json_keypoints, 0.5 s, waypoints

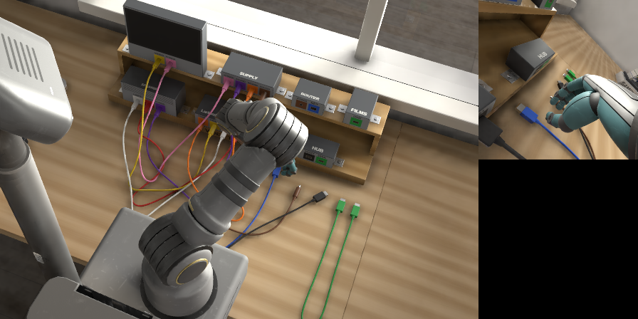R 463 -60 837, 11 0 -99, 5 -100 0, 13, tips 13 29 103, 19 54 104, 5 56 104. Base. Camera -395 -268 2160, 53 19 -83, 39 -92 4
{"arm": {"points": [450.0, -59.9, 956.3, 462.1, -43.0, 836.9, 463.9, -76.3, 837.0], "thumb": [13.3, 29.0, 102.5], "index": [19.5, 54.2, 104.4], "middle": [5.1, 55.7, 103.9]}, "base": [0.0, 0.0, 0.000]}

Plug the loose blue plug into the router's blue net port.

{"arm": {"points": [457.0, -55.1, 940.7, 468.7, -33.3, 821.4, 471.0, -76.1, 821.5], "thumb": [12.9, 21.2, 104.1], "index": [20.2, 56.8, 105.5], "middle": [5.1, 57.1, 105.0]}}
